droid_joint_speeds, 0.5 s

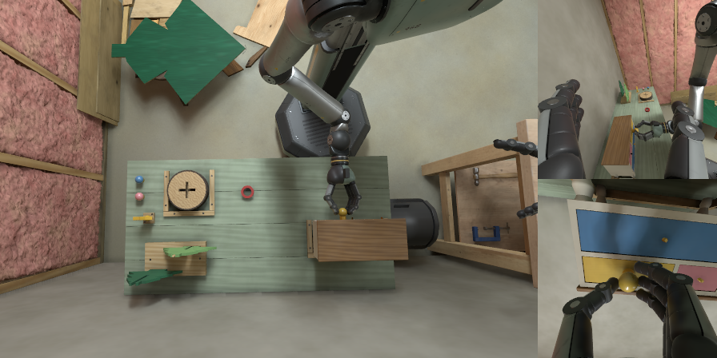R joints -11 19 -48 88 64 6 -77, 497 -216 149, 97 -23 0, 22 96 -17, 25, tips 0 -21 145, 23 18 146, 0 22 147, -23 19 146. L joints 45 42 -24 105 -65 39 127, 498 54 558, -13 -99 -7, -94 14 -32, 126, tips 0 76 145, 23 -74 147, 0 -74 147, -23 -74 147. Torso joints 936. Base. Camera 441 -456 1190, -10 3 -99, 25 97 0

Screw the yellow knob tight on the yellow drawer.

[-0.18, -0.19, 0.36, 0.05, -0.33, 0.20, 2.00, 0.93, 0.000, 0.004, -0.002, 0.000, -0.002, 0.000, 0.000, -0.005, -0.001, 0.000, -0.002, 0.000, 0.00, 0.00, 0.00, 0.00, 0.00, 0.00, 0.00, 0.00, 0.000, 0.000, 0.000, 0.000, 0.000, 0.000, 0.000, 0.000, 0.000, 0.000, 0.000, 0.000, 0.000, 0.000, 0.000, 0.000]
